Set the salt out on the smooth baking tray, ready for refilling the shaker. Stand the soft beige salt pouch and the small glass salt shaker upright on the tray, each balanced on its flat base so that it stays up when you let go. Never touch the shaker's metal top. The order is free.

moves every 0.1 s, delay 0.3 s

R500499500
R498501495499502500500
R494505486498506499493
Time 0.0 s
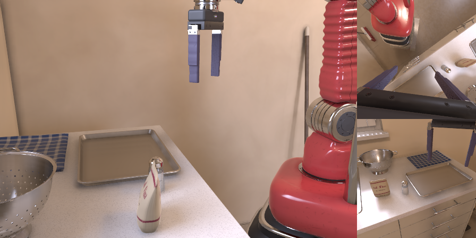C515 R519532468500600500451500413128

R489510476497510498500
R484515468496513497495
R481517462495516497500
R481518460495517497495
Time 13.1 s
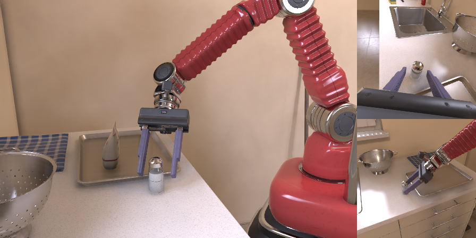C515 R487586424490571430401500515066

hold
R500499500500500501494
hold
hold
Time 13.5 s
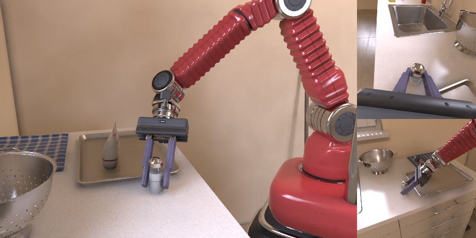C515 R486589421490571431401500515040

hold
R500488501
R500477504
R497472515
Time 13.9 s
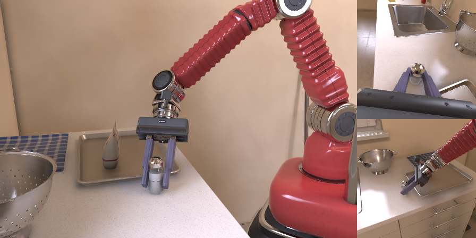C515 R486589421489571430401500515039

R495474528
R493482540
R491493547
R491500548
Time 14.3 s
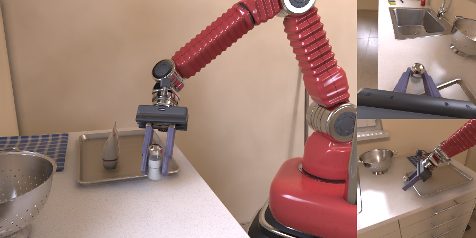C515 R485579427489571431401500515039

R492503545
R494507535
R496508524
R498505512
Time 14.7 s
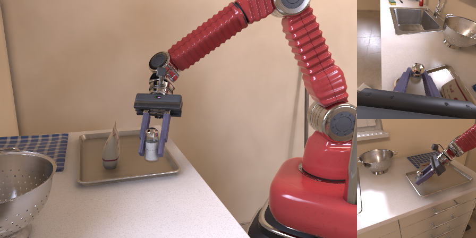C515 R481578447489571430401500515039

hold
hold
hold
R500505499
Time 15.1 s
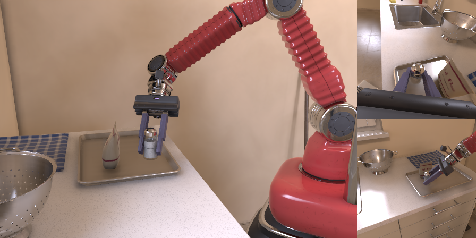C515 R480581454489571430401500515039

R500511500
R500512500
R500510500
R500508500
R501506500
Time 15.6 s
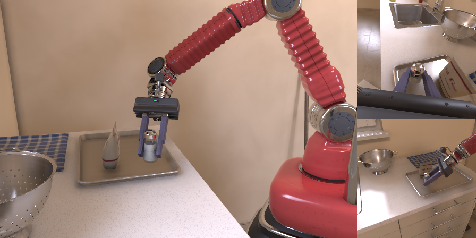C515 R480584454489571430401500515039

hold
hold
hold
R500499500500500500529
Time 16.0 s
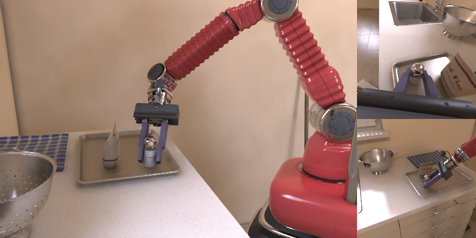C515 R480588454489571430401500515039

hold
hold
hold
hold
hold
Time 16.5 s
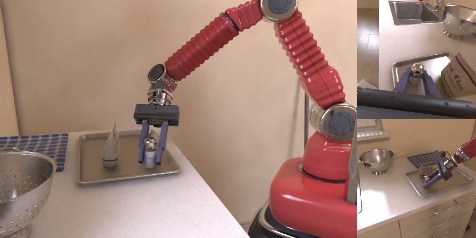C515 R480588454489571430401500515045

hold
hold
R501495504500500500504
R502488510
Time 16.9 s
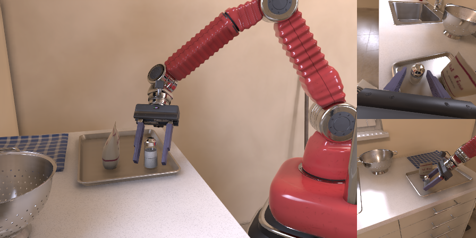C515 R480588454489571430401500515068

R503478518500500500511
R504470525
R504463529500500500505
R505460528
R505458525
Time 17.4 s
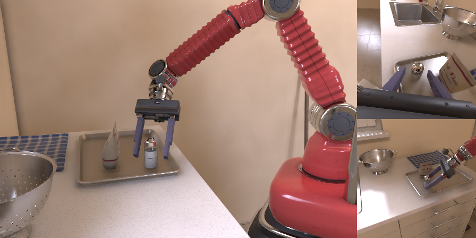C515 R481580461489571430401500515079

R503458522
R502463517
R502471512
R502481506
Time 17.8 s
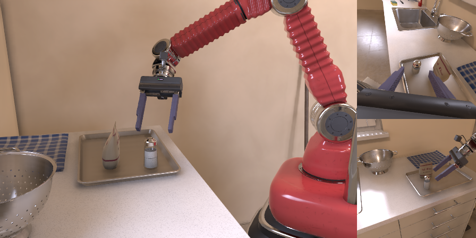C515 R483565471489571430401499515083

hold
R500498500
hold
hold
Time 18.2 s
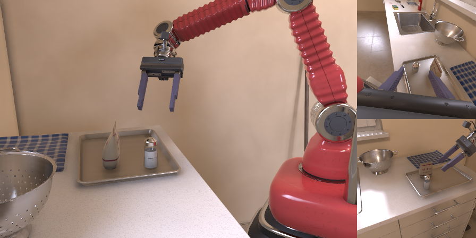C515 R484554476489571431401500515083

hold
hold
hold
hold
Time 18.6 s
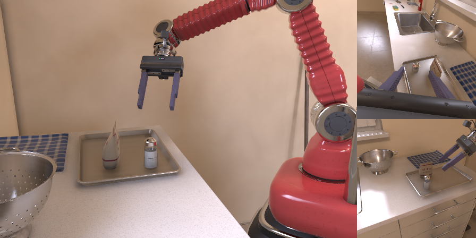C515 R484554476489571430401500515083

R501499500
hold
hold
hold
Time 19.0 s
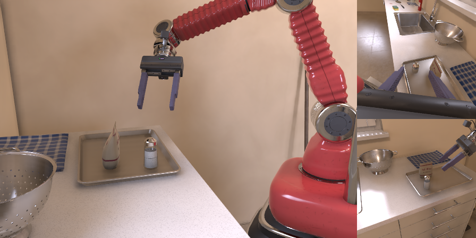C515 R484554476489571430401500515083

hold
hold
hold
hold
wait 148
done
